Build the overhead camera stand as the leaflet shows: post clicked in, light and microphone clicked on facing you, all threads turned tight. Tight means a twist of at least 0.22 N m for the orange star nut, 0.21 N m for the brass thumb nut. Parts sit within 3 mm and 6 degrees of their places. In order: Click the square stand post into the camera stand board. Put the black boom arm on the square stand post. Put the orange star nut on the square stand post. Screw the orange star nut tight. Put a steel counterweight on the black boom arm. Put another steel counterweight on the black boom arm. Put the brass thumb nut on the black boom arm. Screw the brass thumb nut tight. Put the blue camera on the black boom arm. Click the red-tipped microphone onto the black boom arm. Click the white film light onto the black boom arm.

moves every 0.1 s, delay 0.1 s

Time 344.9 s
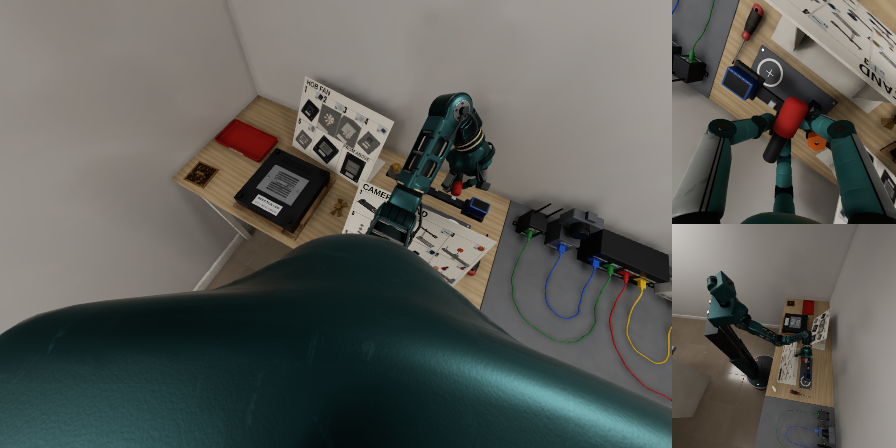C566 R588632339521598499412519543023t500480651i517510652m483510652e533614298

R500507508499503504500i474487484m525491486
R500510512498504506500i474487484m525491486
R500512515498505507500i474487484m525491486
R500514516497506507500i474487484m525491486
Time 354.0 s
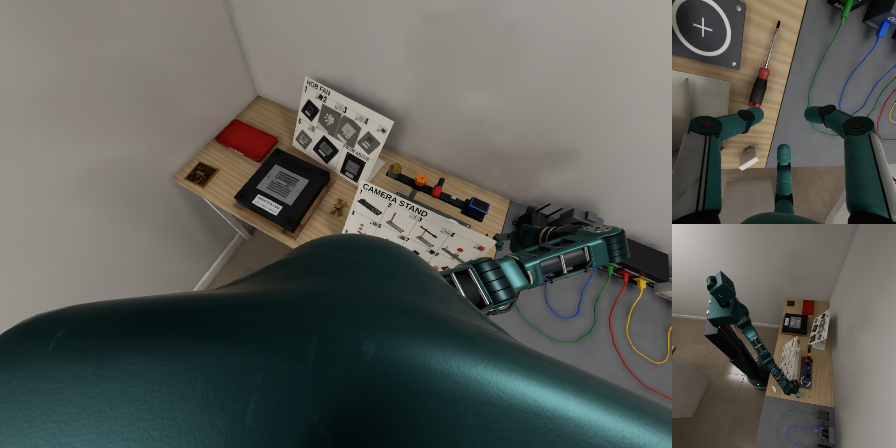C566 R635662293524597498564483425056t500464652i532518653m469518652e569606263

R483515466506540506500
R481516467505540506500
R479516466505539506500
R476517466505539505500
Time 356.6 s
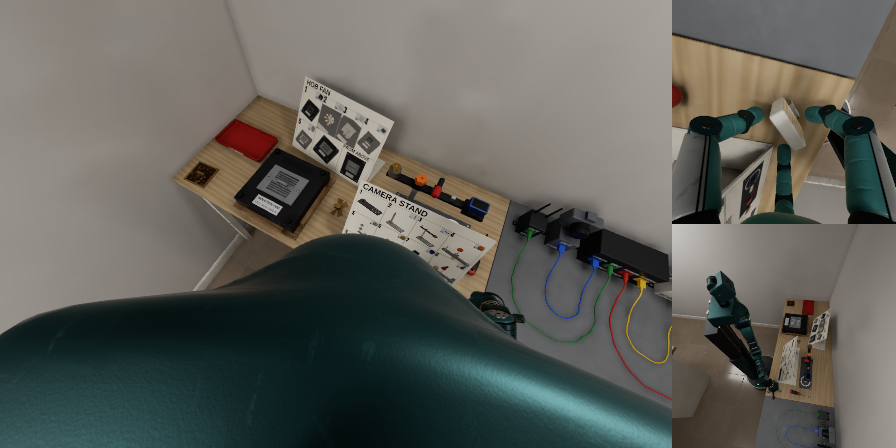C566 R608697256500600500427500431056t500464652i532518653m469518652e529637244

Ri481489494m513493500
Rt500508500i480489492
Ri481489490
Rt500503500i481489488m505497499
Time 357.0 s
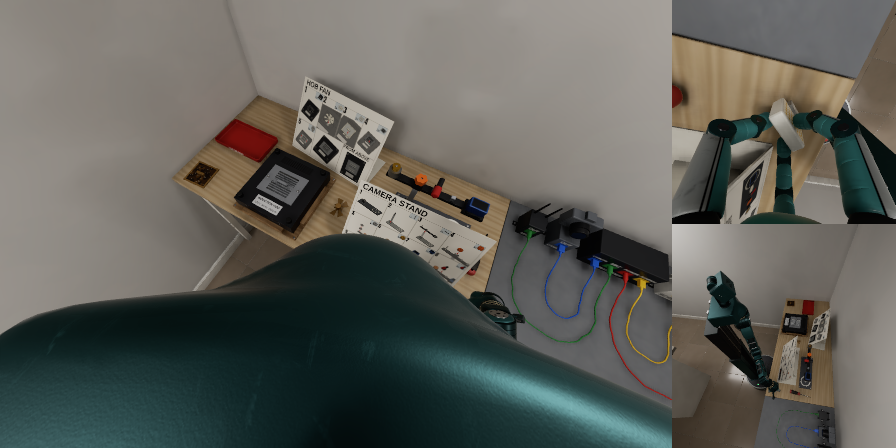C566 R608697256500600500427500432026t500478653i517510650m480511653e529637244

Rt500505499i481489488m507496498
Rt500507498m510494496
Rt500509497m512493495
Rt500511496m514492494
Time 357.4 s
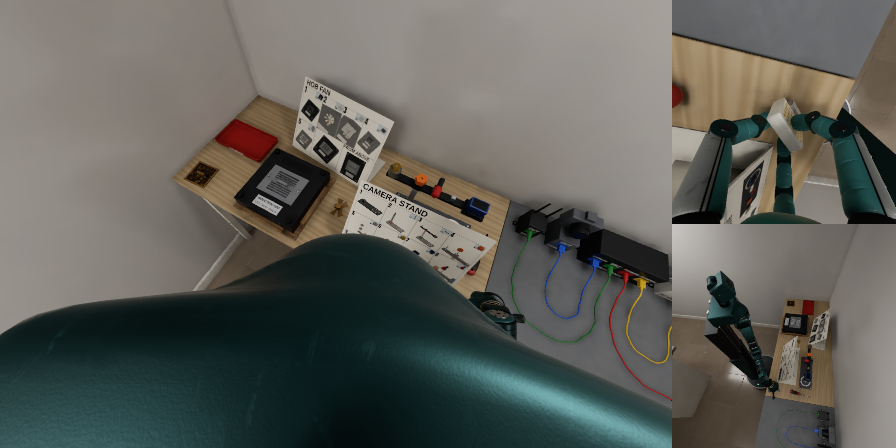C566 R608696256500600500427500432025t500478653i516509649m480511654e529637244

Rt500511495m515491492
hold
R500498500
R500489500
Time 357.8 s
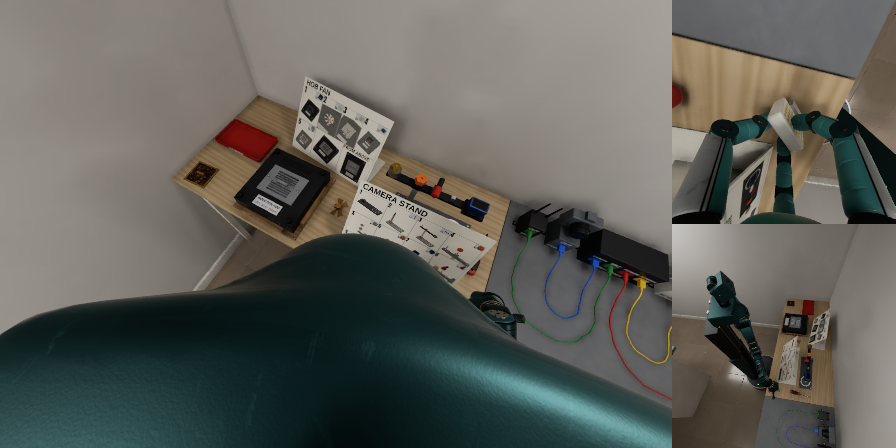C566 R608696256500600500427500431023t500480653i516509650m482510653e529637244

R501478501500498499500
R505468505499491498500
R510463509499482497500
R516466515499472495500
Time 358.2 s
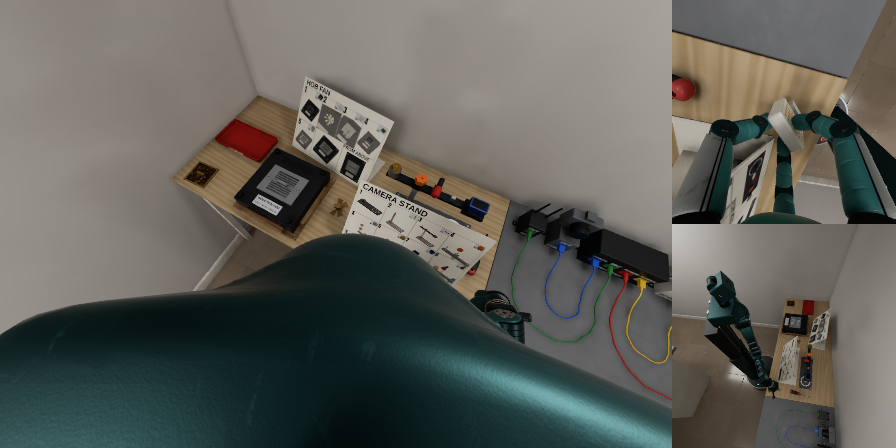C566 R608689257502600500431501428023t500480653i516509650m483510653e529637244

R520473519498465493500
R522479521498462492500
R522482522498461492500
R521484522497462491500
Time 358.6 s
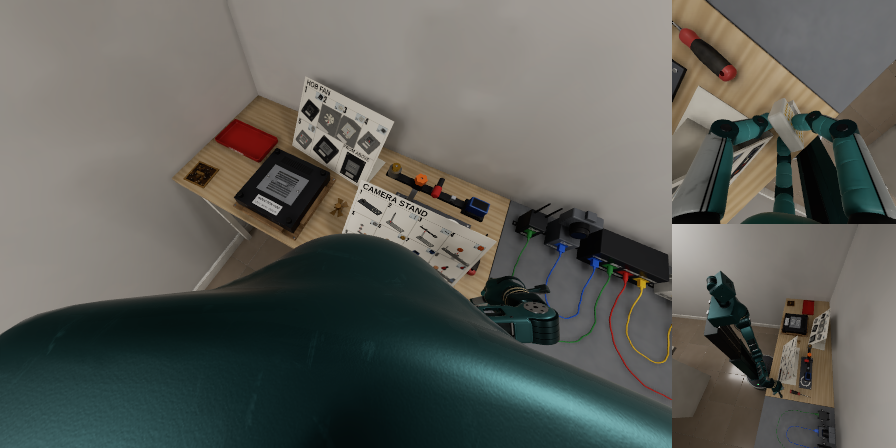C566 R616677264511599500470503405022t500480653i516509650m483510653e540633245

R521485523497462491500
R520487523496462490500
R521488524496462490500
R520489525495462489500
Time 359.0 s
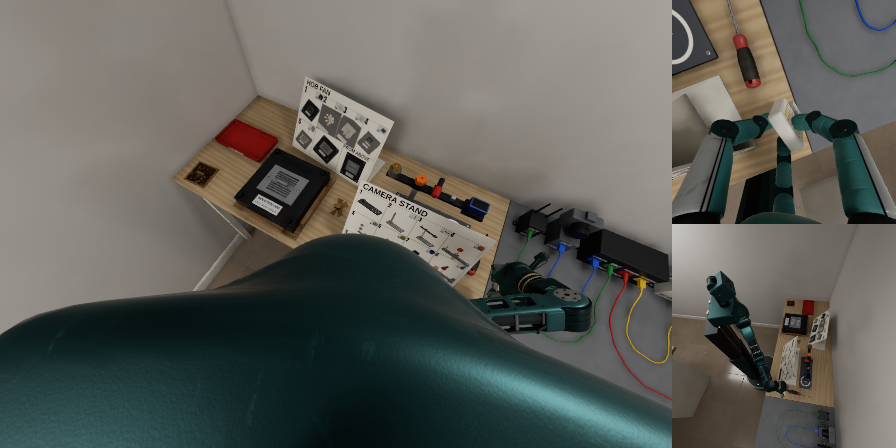C566 R625670274523597505525499403022t500480653i516509650m483510652e552626248

R519489526494462489500
R517489527494462488500
R516488528493463488500
R515489528492463487500
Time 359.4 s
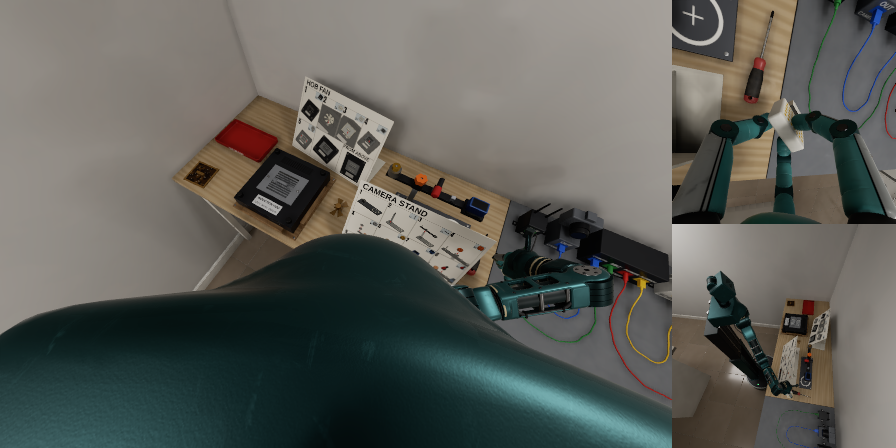C566 R633666285534593513571484431022t500480653i516509650m483510652e562617254

R514489528492463487500
R511488527491463488500
R509487527491464487500
R506487527490464487500
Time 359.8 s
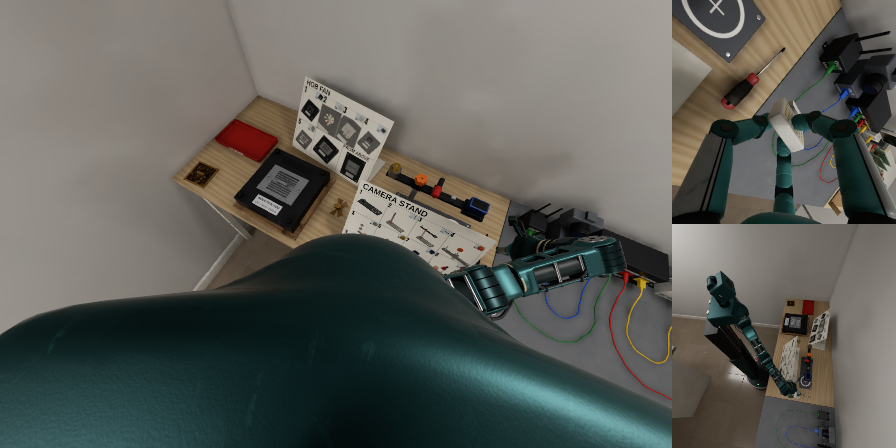C566 R640661296541588523591463479022t500480653i516509650m483510652e568608262

R504486526489464488500
R502484525488463489500
R500484523488464489500
R497483523488464489500
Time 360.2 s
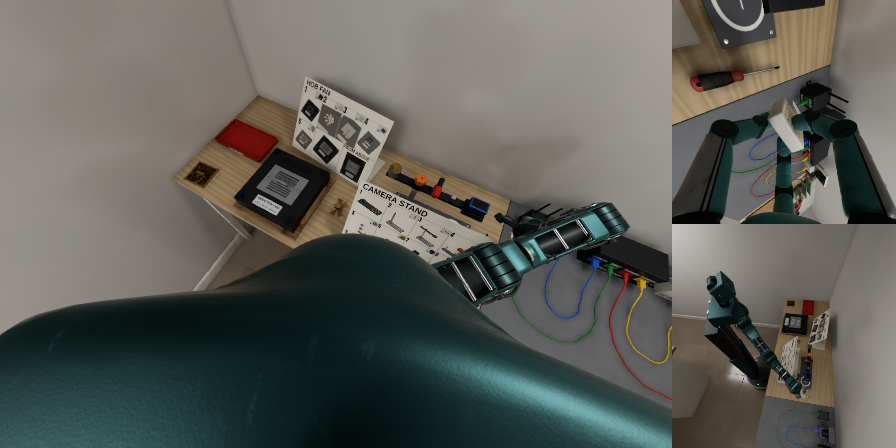C566 R642656307542585531580449532022t500480653i516509650m483510652e570601270

R495482522488464490500
R492480522487463490500
R489480521486463491500
R485480521486464492500
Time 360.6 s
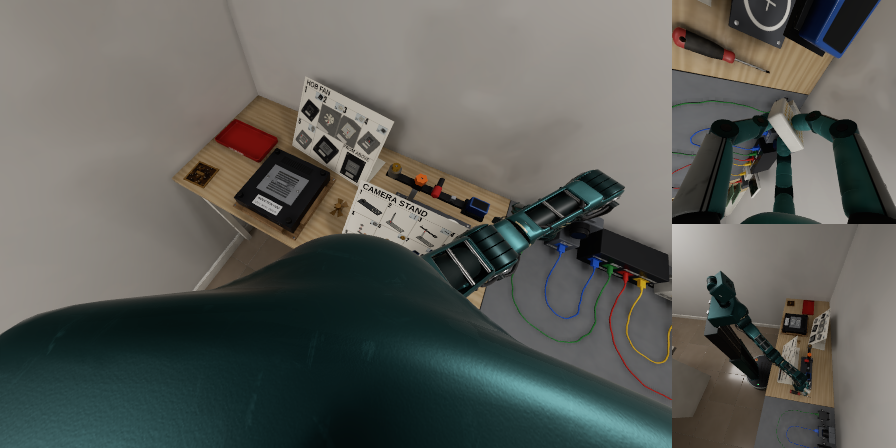C566 R640648317536585537544449574022t500480653i516509650m483510652e568598278

R484479520487464492500
R481481519487463493500
R478482519487463493500
R476484519487463493500
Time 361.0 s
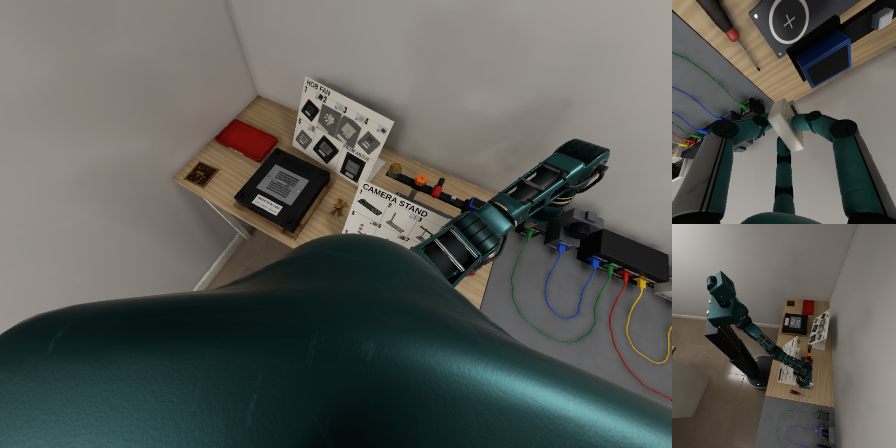C566 R633640325526589537493464593022t500480653i516509650m483510652e564600284

R474486519487463494500
R473489519487463494500
R472491518487463494500
R471495517487463495500
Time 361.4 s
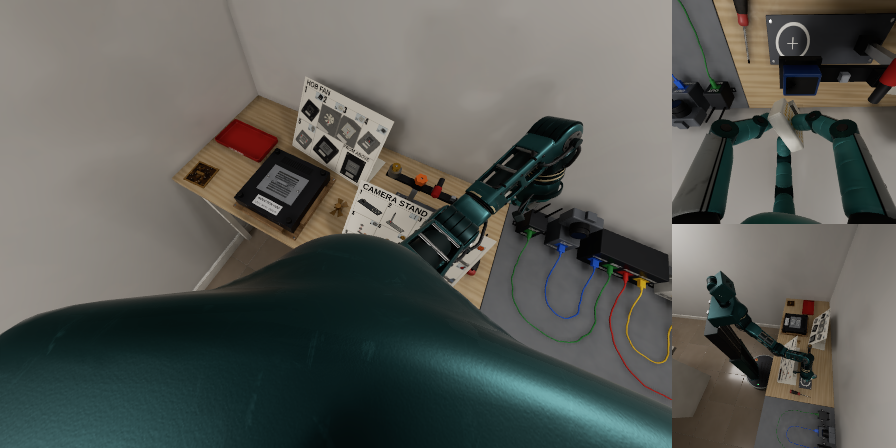C566 R622634333516594531443483580022t500480653i516509650m483510652e557603290

R470498516488463496500
R471502515489463496500
R472505514489464496500
R475509513490469496500
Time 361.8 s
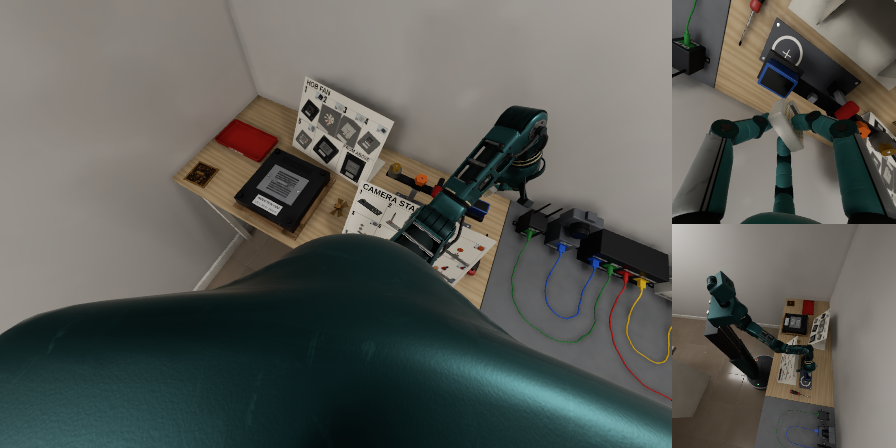C566 R610633339509597520409500541022t500480653i516509650m483510652e549608292

R479513511492474497500
R486517507495482499500
R491519504497489500500
R496513501499495500500
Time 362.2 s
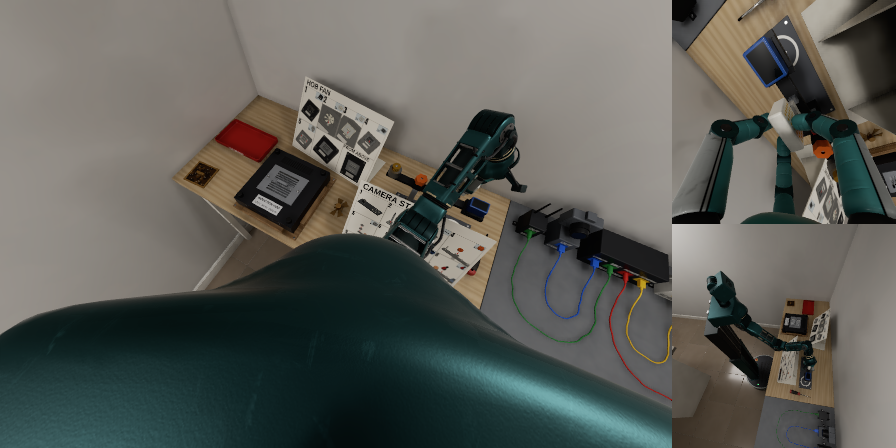C566 R601638344507599511400507503022t500480653i516509650m483510652e543613292

hold
hold
hold
hold
R500502501
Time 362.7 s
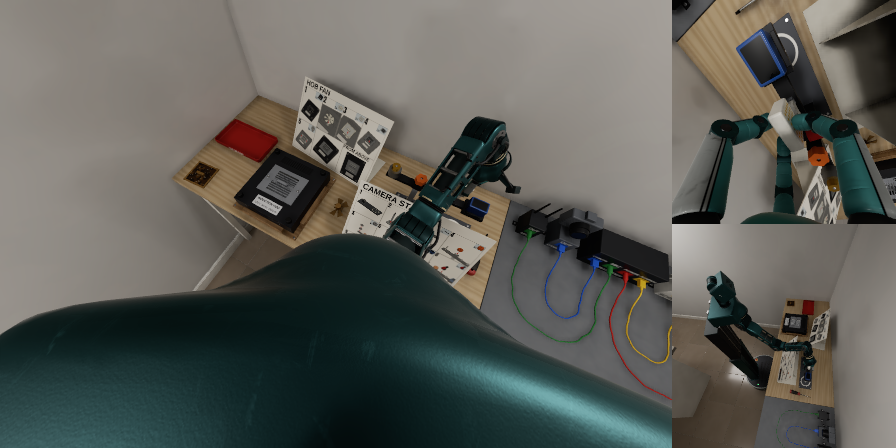C566 R600642344507599511400507499022t500480653i516509650m483510652e542615292

R500504501499501500500
R500506500
R500505500499501499500
R500505500
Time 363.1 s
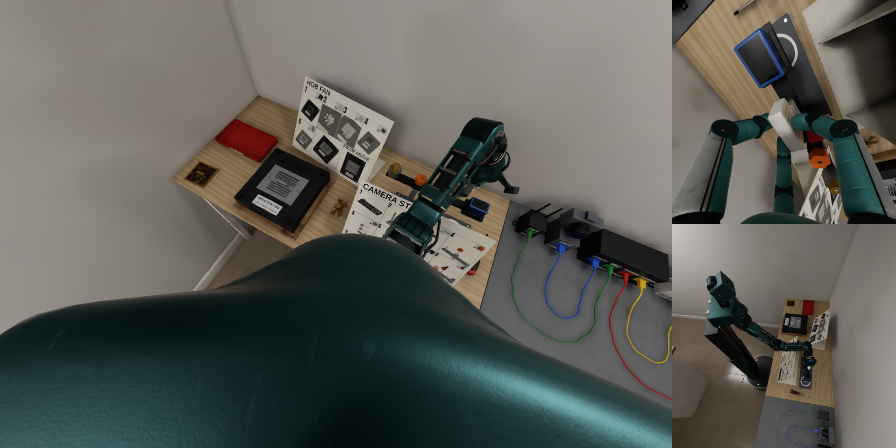C566 R600643344507599510400507500022t500480653i516509650m483510652e541615292

R500505500
R500505500
R500505500
R500505500
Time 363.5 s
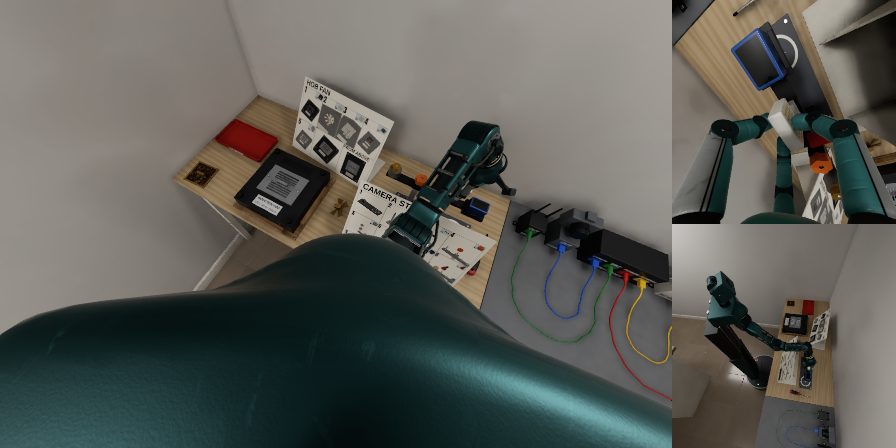C566 R601645344508599509400508500022t500480653i516509650m483510652e541616291

R500505500
R500504500
R500504500
hold
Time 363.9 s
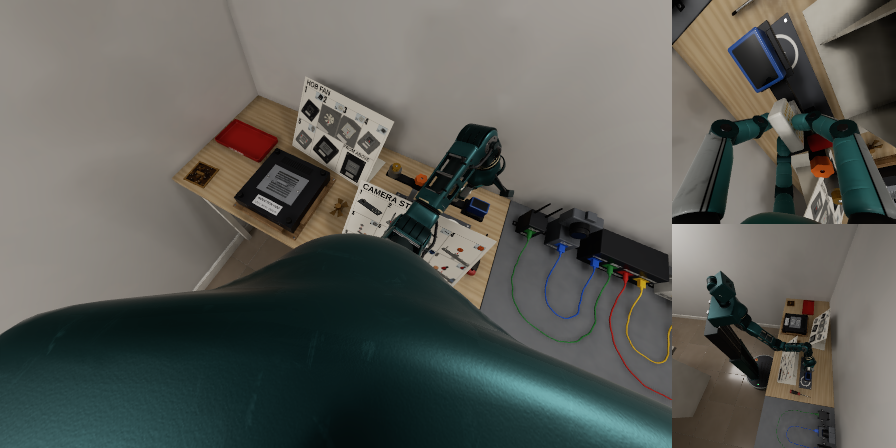C566 R601647344508599509400508500022t500480653i516509649m483510652e541616291

R500503500
hold
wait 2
R499504500
R499507500
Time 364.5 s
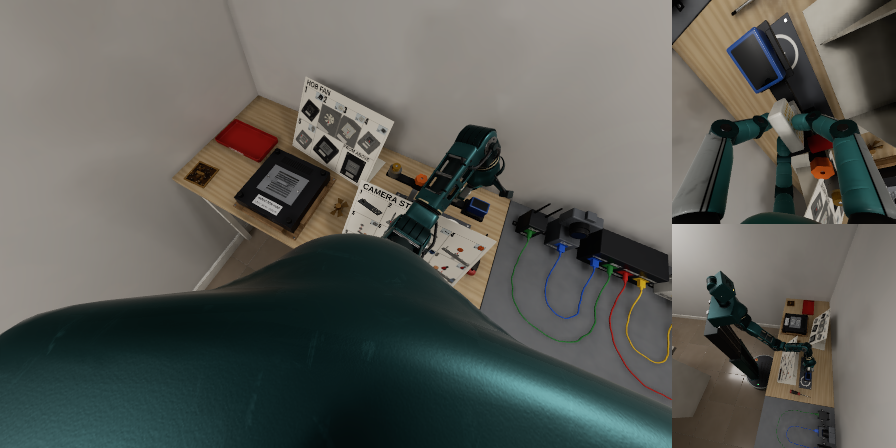C566 R601648344508599509400508500022t500480653i516509649m483510652e541616291

R500509500
R500508501
R500509500
R500511500499500501500
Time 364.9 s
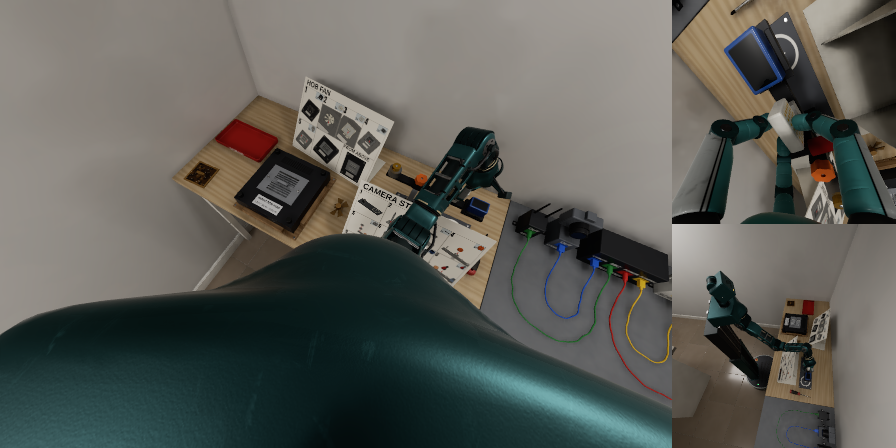C566 R601649344508599510400508500022t500481652i516509649m483510652e540617291

R500513500
R499514500
hold
hold
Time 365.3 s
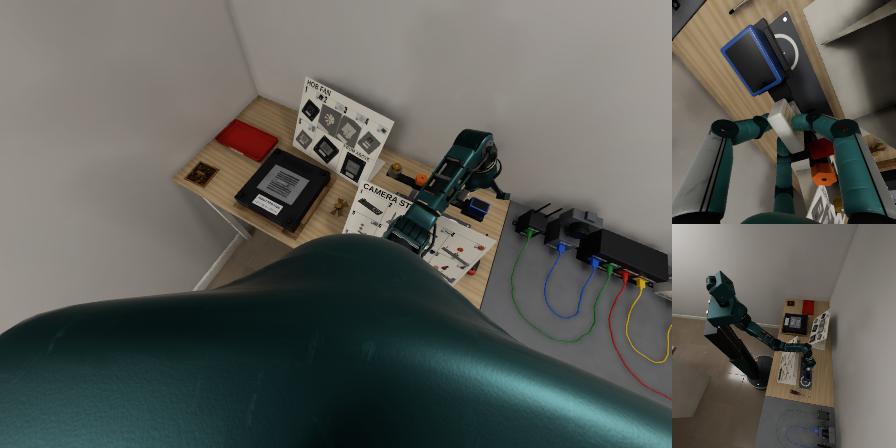C566 R601651345508599509400508500021t500481652i516509649m484509652e541617291

R499504500t500499500i490494495m500500501
R499500500t500500501i499500500m501500500
R500499501t500499500i501500500m499500500
Rt500499499i501500500m499501499
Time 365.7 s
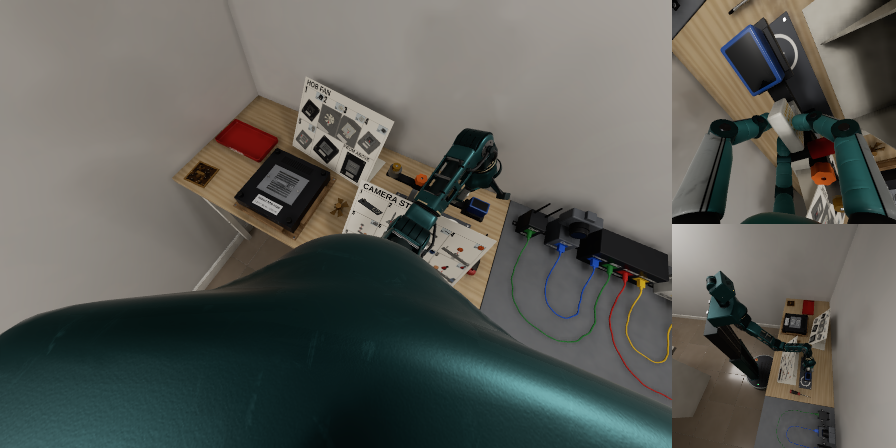C566 R601650344507599509400507500023t500480653i517510649m483510652e540617291

Rt500498499i501500500m498501499
R499500499t500497500i501501500m497502500
Rt500489500i509505501m490506500
Rt500485500i513508502m487507500
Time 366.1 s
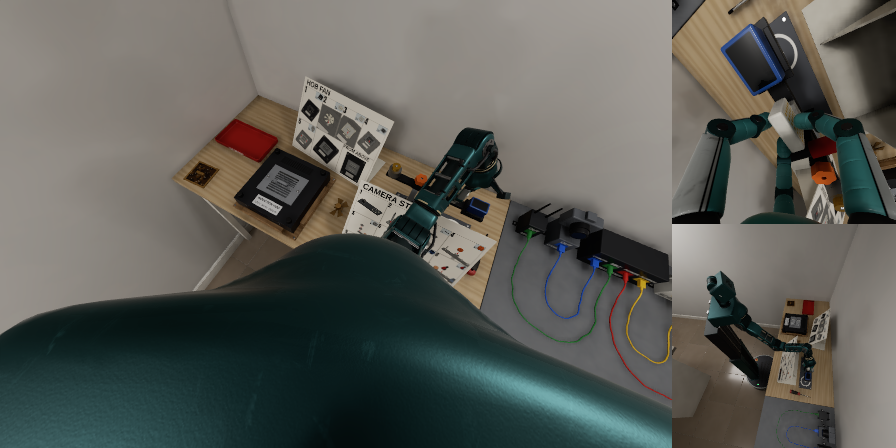C566 R601650344507599509400507500028t500478652i519511649m481511652e540617291

Rt500488500i511506502m489507500
Rt500496500i505503502m496503501
R500498500t500497500i504502501m497502500
R500491500t500493500i508504501m493504500
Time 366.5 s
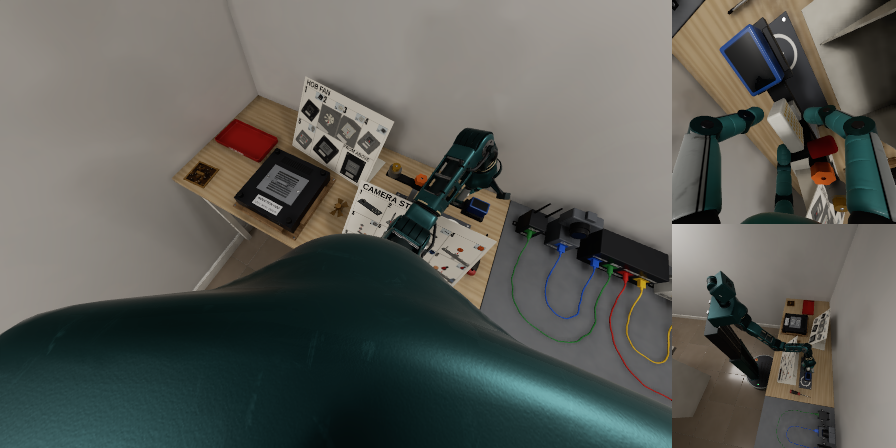C566 R600650344507599509400507500055t500464652i531518652m469518652e540617290

R500481500t500488500i511506500m489506500
R499472498
R496466495500500499500i505503500
R489462488501500498500
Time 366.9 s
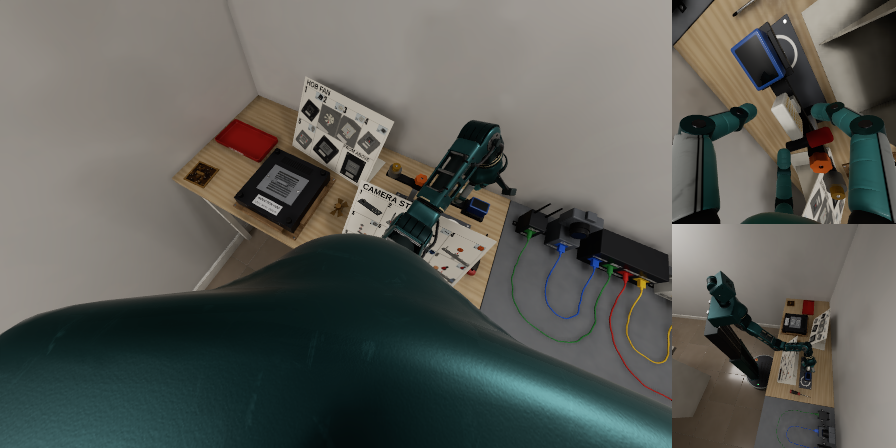C566 R600643344507599509400507500075t500454652i540523652m460523652e541615292

R483460481501499497500
R480463476501499497500
R480467475500499497500
R481473477500499497500
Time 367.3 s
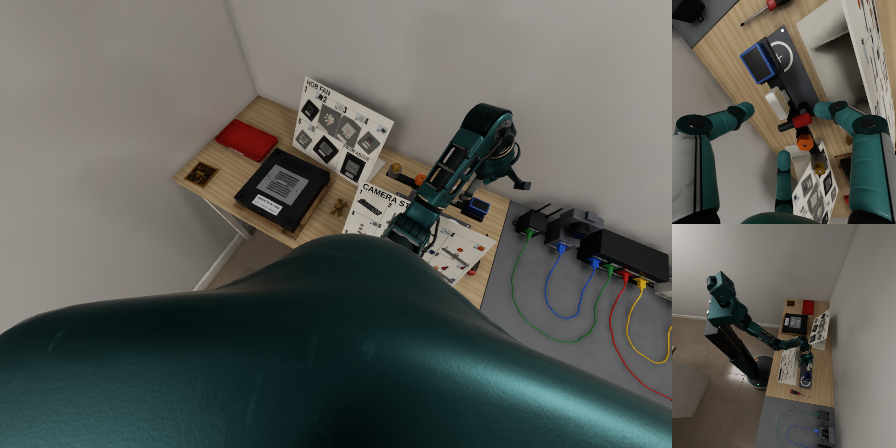C566 R595627337512599511401512500079t500452652i542524652m458524652e540616292

R484477480501499497500
R487481484
R490486488500499499500
R495492493
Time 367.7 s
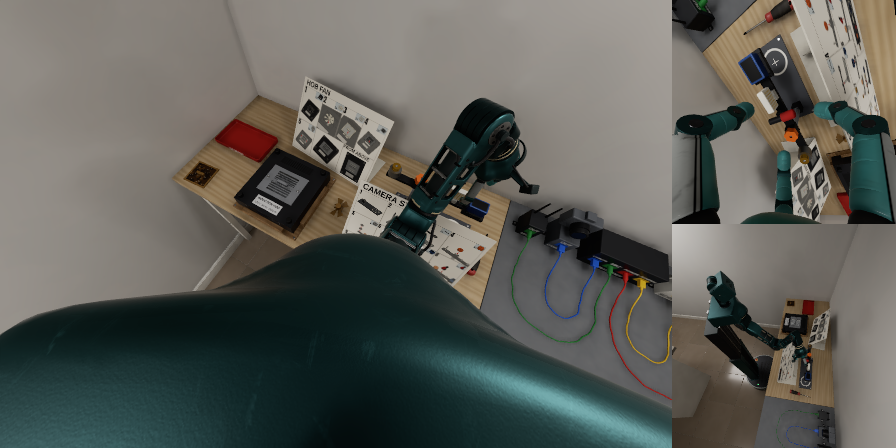C566 R588617329516598513401516499079t500452652i542524652m458524652e538617291

hold
R500500500
hold
hold
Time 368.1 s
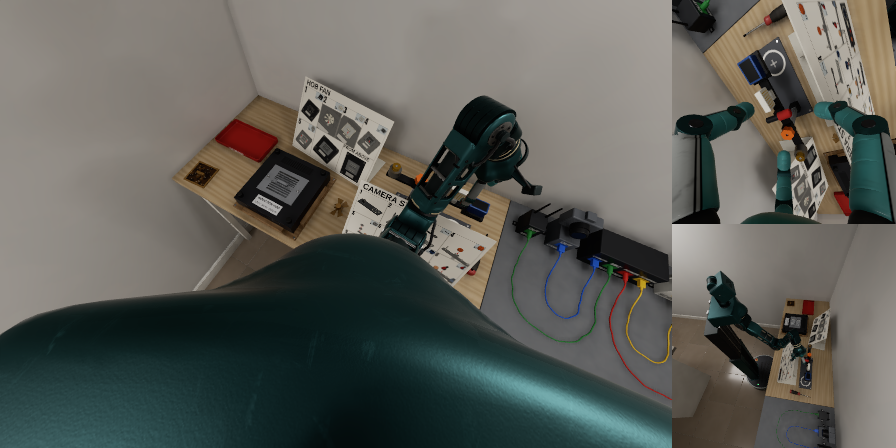C566 R587615327516598513401517498079t500452652i542524652m458524652e539617291

hold
hold
hold
hold
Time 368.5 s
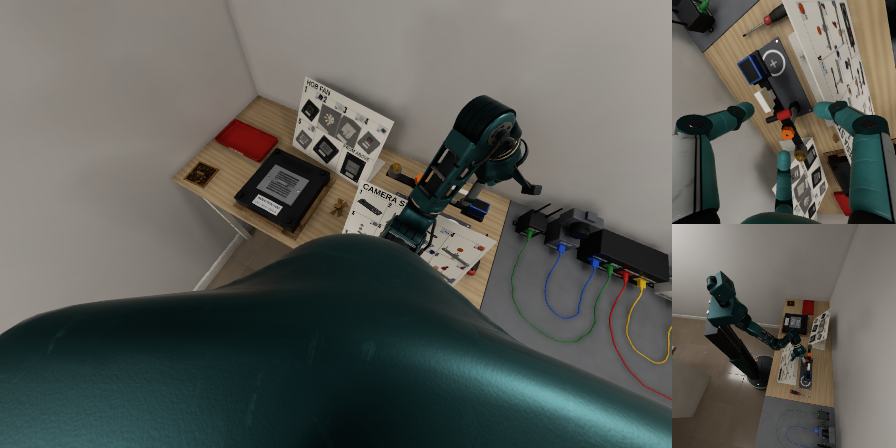C566 R586615327516598513401516498079t500452652i542524652m458524652e538617291

hold
hold
hold
hold
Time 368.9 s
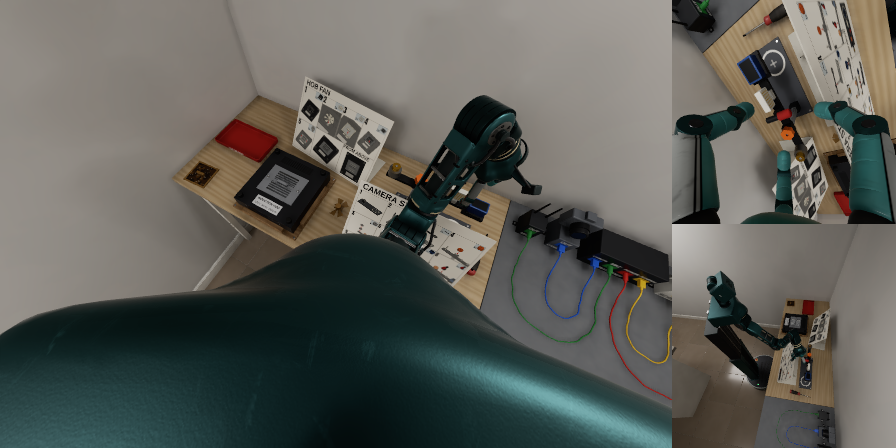C566 R586615327516598513401516498079t500452652i542524652m458524652e538617291

done
